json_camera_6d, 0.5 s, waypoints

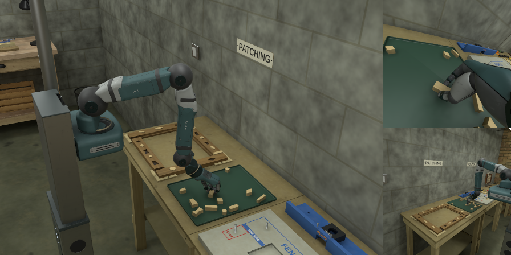R 91 281 1747, 8 72 68, 96 14 -26, 8, tips 15 30 124, 15 63 125, 7 43 73. Base. Camera 1073, 0 -89 -46
{"arm": {"position": [0.091, 0.281, 1.747], "rotation": [0.281, -0.676, 0.681, 0.956, 0.138, -0.258], "gripper": 0.008, "thumb": [0.015, 0.030, 0.124], "index": [0.015, 0.063, 0.125], "middle": [0.007, 0.043, 0.073]}, "base": [0.000, 0.000, 0.000]}

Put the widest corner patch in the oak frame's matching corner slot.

{"arm": {"position": [0.091, 0.282, 1.747], "rotation": [0.281, -0.676, 0.681, 0.956, 0.138, -0.258], "gripper": 0.000, "thumb": [0.016, 0.035, 0.123], "index": [0.016, 0.058, 0.124], "middle": [0.007, 0.044, 0.069]}, "base": [0.000, 0.000, 0.001]}
